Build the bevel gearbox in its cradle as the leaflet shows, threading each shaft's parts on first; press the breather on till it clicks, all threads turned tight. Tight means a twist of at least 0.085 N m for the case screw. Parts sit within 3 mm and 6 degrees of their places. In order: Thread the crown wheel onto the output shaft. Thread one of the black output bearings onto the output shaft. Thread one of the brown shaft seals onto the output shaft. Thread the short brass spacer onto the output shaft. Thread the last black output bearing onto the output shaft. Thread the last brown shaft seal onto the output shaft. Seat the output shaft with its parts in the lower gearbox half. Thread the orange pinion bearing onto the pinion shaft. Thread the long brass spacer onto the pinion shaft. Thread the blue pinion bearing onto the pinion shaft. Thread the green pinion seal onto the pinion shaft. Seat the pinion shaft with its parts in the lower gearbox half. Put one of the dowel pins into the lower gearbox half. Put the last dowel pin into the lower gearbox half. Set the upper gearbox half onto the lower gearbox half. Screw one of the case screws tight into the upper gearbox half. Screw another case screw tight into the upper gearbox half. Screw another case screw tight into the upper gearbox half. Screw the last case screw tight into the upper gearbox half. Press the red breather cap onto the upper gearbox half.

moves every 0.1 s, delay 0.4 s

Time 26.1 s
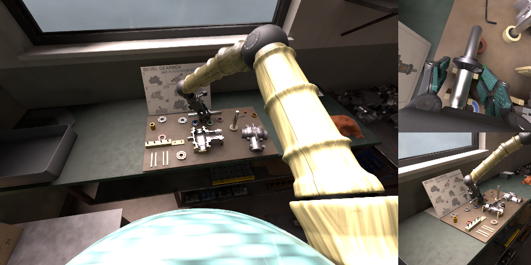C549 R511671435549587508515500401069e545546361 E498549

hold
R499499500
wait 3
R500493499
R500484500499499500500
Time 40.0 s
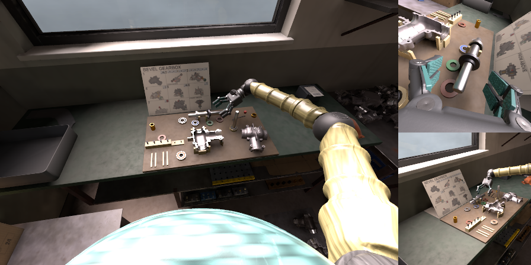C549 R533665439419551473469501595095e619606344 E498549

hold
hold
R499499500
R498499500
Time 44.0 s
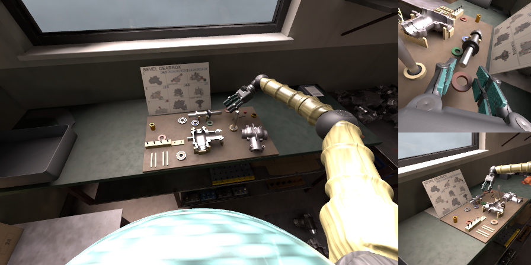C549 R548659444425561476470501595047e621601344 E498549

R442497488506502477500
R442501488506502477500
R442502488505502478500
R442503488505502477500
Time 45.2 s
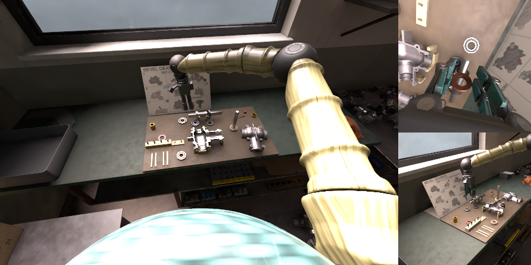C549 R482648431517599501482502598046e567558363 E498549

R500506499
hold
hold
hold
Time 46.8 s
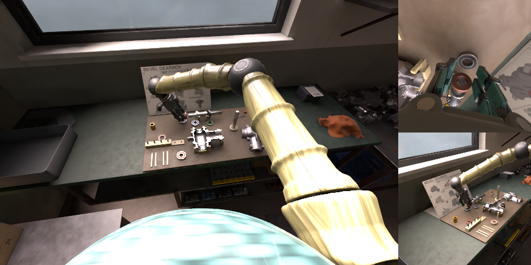C549 R474667430545589506486500599046e539568364 E498549

R505500501
R505499501
R505499500
R505499500
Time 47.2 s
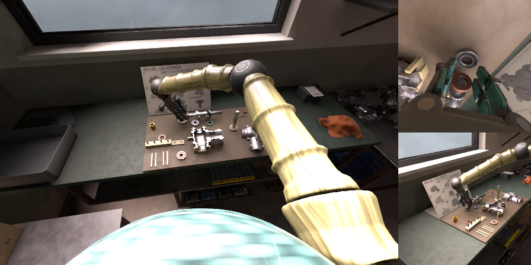C549 R477668431545589506487500599046e540570364 E498549

hold
hold
R500500500
hold
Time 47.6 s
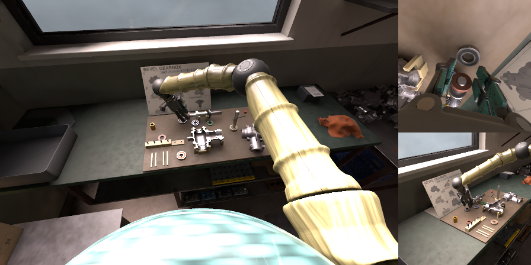C549 R479668431545589506487500599046e542569364 E498549

hold
hold
hold
R499499500
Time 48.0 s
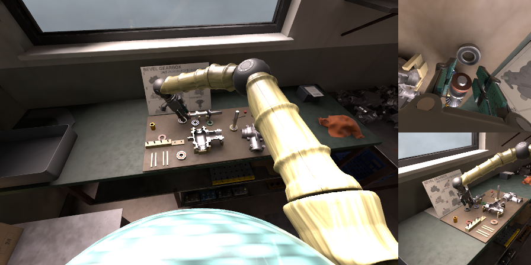C549 R480669431545589506487500599046e543569364 E498549

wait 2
R503499500
R506499500
R506499500
R506499500
R504499500
hold
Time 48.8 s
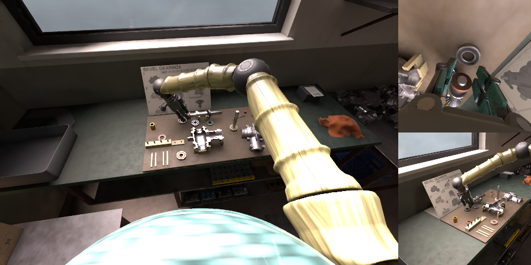C549 R480668431545589506487500599046e543569364 E498549

hold
R500500500500500500511
hold
R500499500
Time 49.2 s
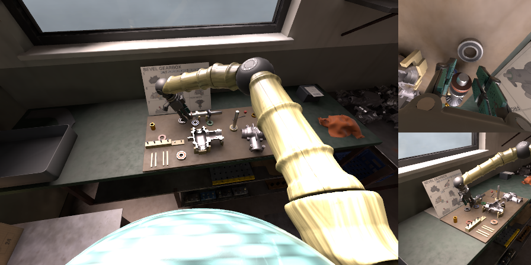C549 R482668432545589506487500599046e545568364 E498549

hold
hold
hold
R497493499
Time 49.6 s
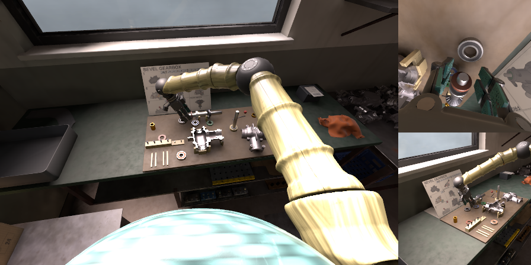C549 R482668432545589506487500599057e545568364 E498549

R495485499501501500500
R501475500504505503500
R513469503508510506500
R532466506513516511500
R547467508517521514497
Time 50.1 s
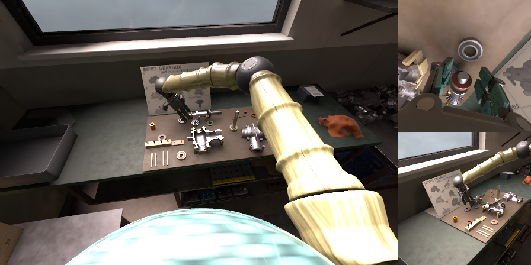C549 R482666432545589506487500599057e545568364 E498549

R555468509519524516500
R557471508519524516500
R558477508519524515500
R560483508519524515500e572488476
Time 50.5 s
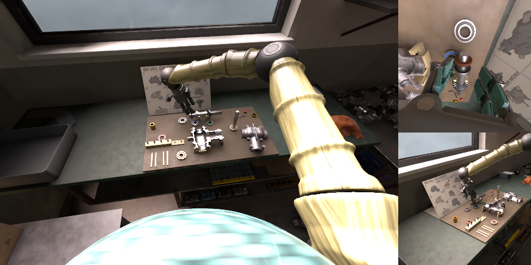C549 R491653433536592513506483598057e558557363 E498549

R563488508519524515500e571498474
R564492507519523515497
R563498506519523515500
R562503505519524515497
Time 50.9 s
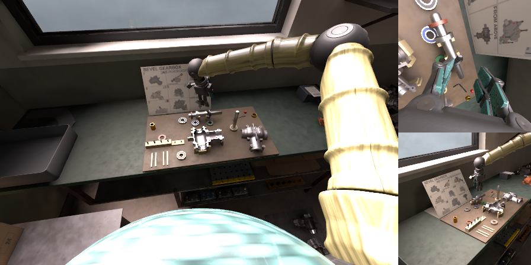C549 R516641437522592531547462580054e590544356 E498549

R561512504519524515500e553523471
R559519504520523515500e549532472
R556527503520524515500e540538476
R552532502520524515500e534543478
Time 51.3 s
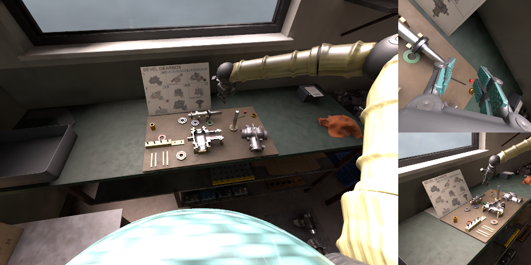C549 R544639440516585551579458544050e620545344 E498549

R550537501520524515500
R547537501519523514500
R538531500516519511500
R526522500512513508500
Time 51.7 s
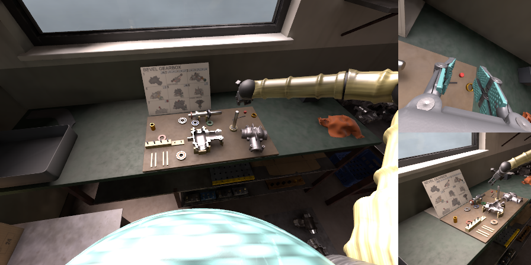C549 R570648442519571568596473501049e640558332 E498549

R513512500506507504500
hold
hold
hold
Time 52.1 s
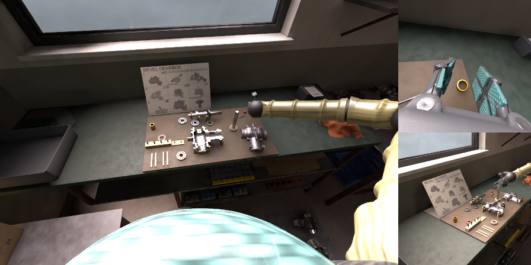C549 R589663442529557577594497467049e650576324 E498549

hold
R499500500
R499503500
R499508500501500500500
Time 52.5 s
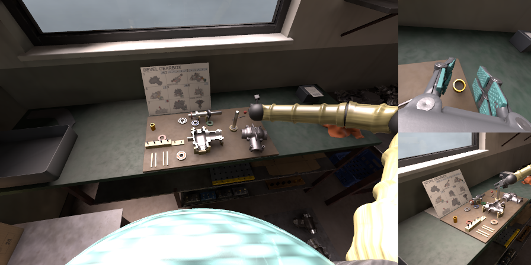C549 R591665442531555578593500463049e651579323 E498549

R499514500
R500518501
R500516501
R501511499501501500500
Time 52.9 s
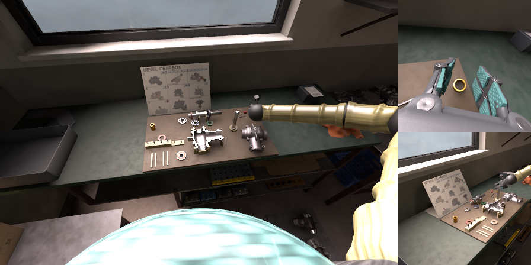C549 R591666442531555578593500463049e651579324 E498549

R501506499
hold
hold
R499501500499500500471
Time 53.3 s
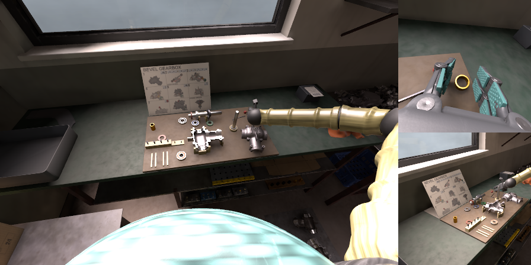C549 R591673442531554578593500463049e649583325 E498549

hold
hold
hold
hold
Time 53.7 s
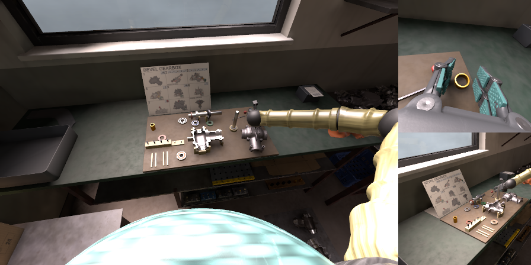C549 R591674442532554578593500462046e649584326 E498549

hold
R500494500
R499487501499501501500
R492483502495504507500
R485485501489508513500
R479489502485512518500
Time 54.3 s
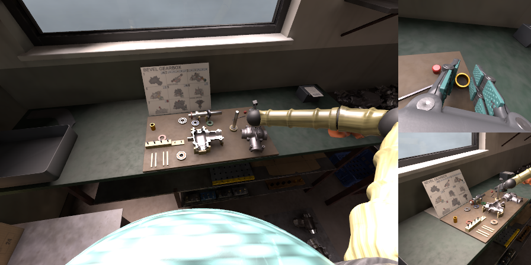C549 R591674442531554578593500462032e649584326 E498549

R475494502482514522500
R474497502481515523500
R475497502481515523500e486502513
R474497501481515523500e488506510
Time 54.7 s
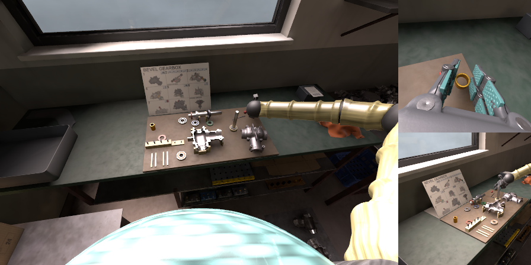C549 R587668443529566569588509454032e648579326 E498549

R474498500482515524500e489509509
R473499500482515524500e487512511
R473501499481514523500
R473500499481514523500
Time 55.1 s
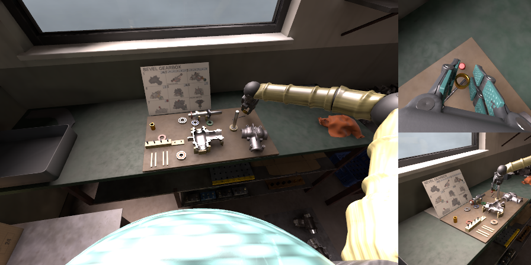C549 R575666444511592538567521429032e641578333 E498549

R474500498482515524500
R473502497482515524500
R474502497482514523500
R478502498485512518500
